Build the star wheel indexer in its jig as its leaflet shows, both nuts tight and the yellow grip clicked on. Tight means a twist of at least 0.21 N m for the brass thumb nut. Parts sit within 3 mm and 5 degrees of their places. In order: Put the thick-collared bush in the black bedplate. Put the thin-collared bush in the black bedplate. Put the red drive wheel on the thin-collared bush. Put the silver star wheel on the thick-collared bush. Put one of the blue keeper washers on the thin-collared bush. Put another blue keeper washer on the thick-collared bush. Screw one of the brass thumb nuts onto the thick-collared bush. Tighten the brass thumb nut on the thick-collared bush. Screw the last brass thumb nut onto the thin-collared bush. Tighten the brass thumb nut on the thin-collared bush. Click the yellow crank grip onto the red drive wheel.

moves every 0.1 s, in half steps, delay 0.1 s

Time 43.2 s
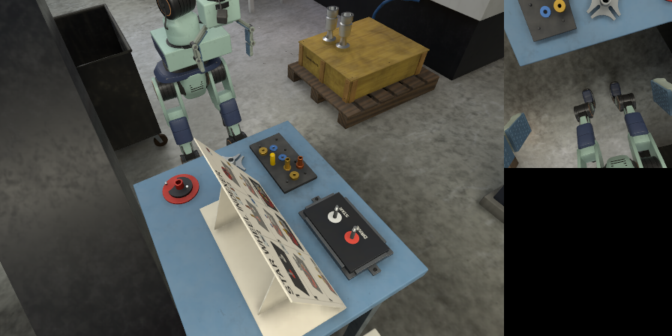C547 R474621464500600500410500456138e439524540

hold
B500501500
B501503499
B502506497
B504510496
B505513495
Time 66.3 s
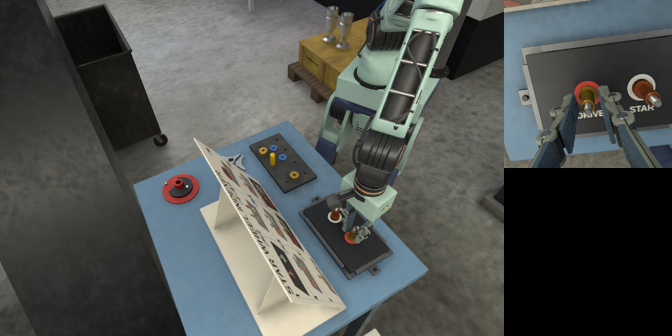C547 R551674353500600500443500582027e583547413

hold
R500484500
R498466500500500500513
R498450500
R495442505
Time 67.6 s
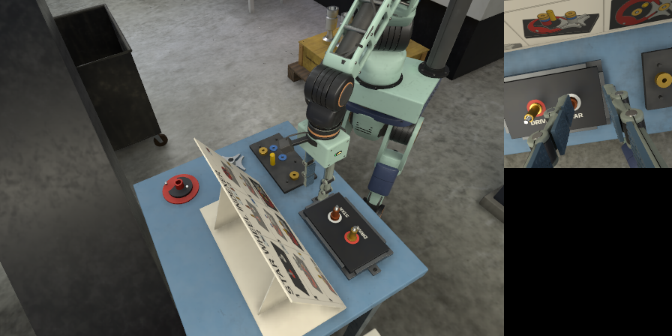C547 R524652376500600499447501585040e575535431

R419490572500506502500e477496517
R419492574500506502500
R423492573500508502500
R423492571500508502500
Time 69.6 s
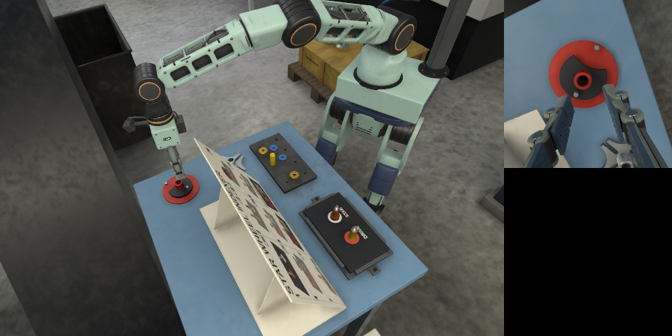C547 R434668403499600500467500594040e517582432

R492518491
hold
hold
hold
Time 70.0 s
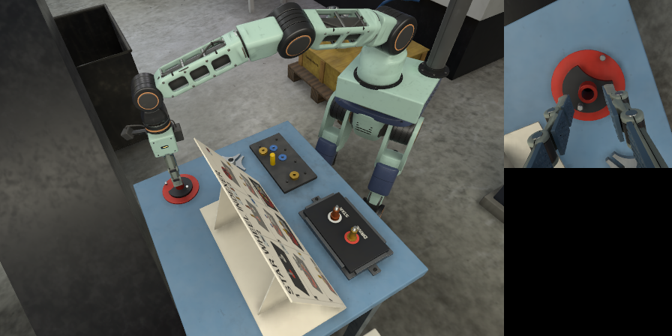C547 R433670402498600499467500595040e516584432

hold
R500510500
R500522500
R500534498
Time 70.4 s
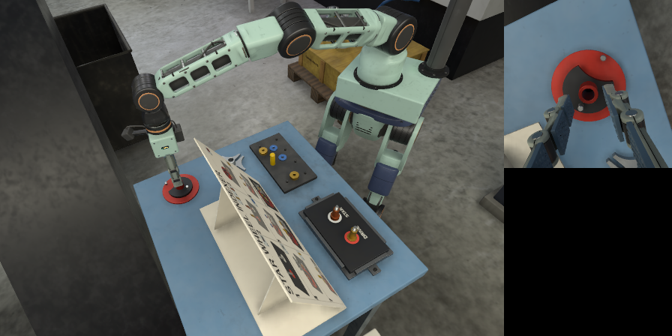C547 R433672402498600499467500594040e516585431

R498538498
R498530500
R500520502
R500508500
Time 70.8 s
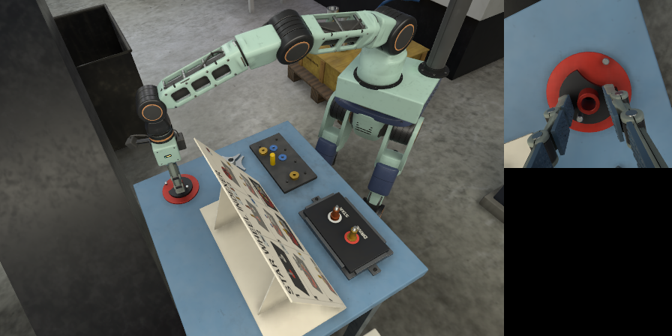C547 R433679402498600499467500595040e515588431

hold
R500500500
R500500500500500500460
R500500500
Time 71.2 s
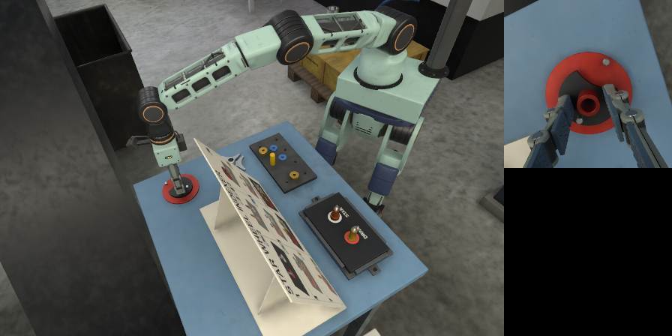C547 R433679402498600499467500594038e515588431

hold
hold
hold
hold
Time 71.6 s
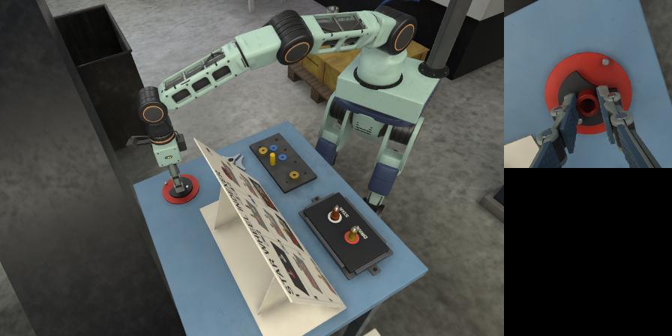C547 R433679402498600499467500594025e515588431

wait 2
R500484500
R502462500
R505430503500494502500
R512410508500486502500
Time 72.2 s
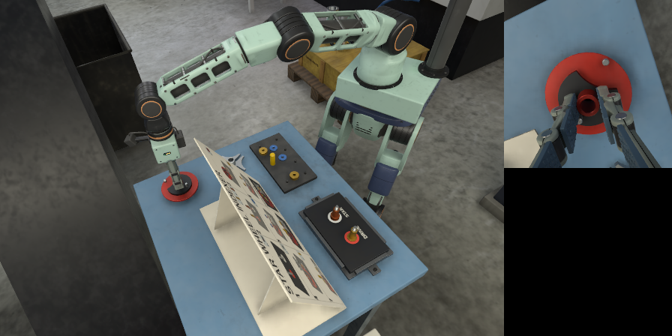C547 R433672402497600499466500594025e517584431

R526400515500470500500e531426502
R542406524502456500500e542412506
R557422531502446500500e554402513
R571438538504438499500e560400522
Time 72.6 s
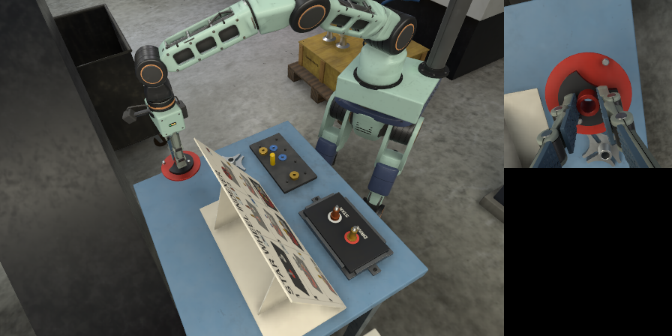C547 R441652407497600498439499579025e526564433

R580456541504434499500e563406530
R586470540504432499500
R590482539504432497500
R591486534504434497500
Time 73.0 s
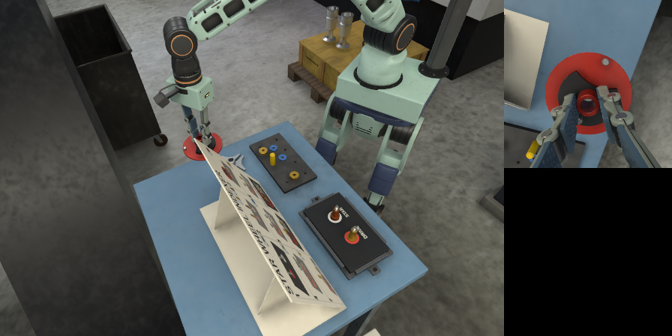C547 R460645416497600499408498539025e541544441

R593486526504434497500
R595484513504434497500
R594482491504434497500
R592482469502432498500
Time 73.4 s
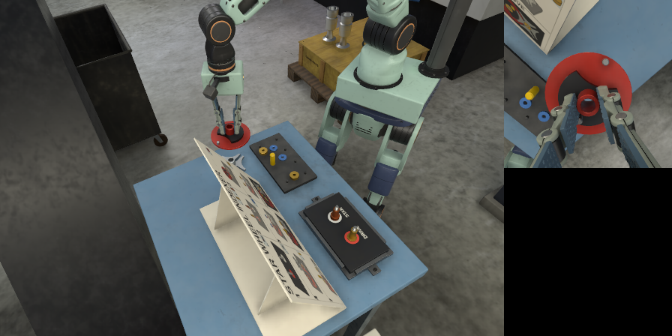C547 R480642419498600499401498489025e555533450

R581484449502434498500
R575490438504434497500
R571498430504434497500
R571502428502434498500
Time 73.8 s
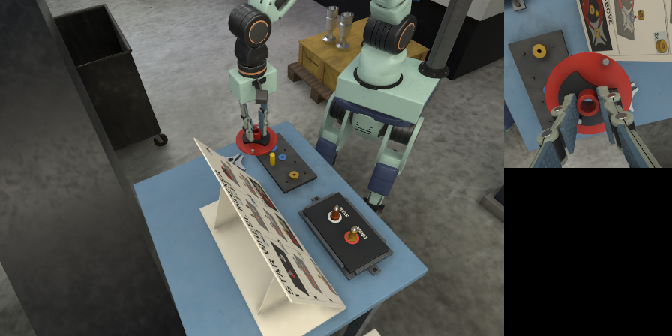C547 R497641407499600501418500442025e562529451

R569504429500434498500
R567508429500434498500
R567512429500434498500
R567514429499434496500
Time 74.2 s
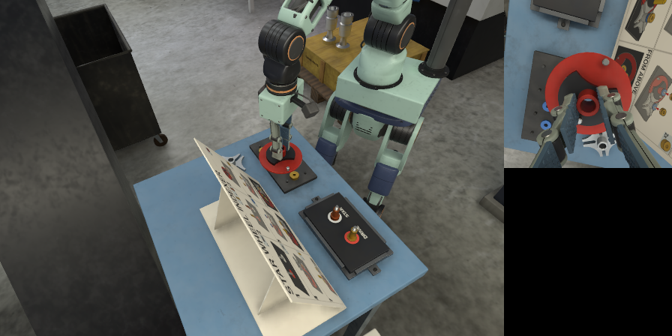C547 R513643391500600501457501410025e564530448

R567514431499434496500
R569516429500434498500
R567518429500436498500
R567518429500434498500
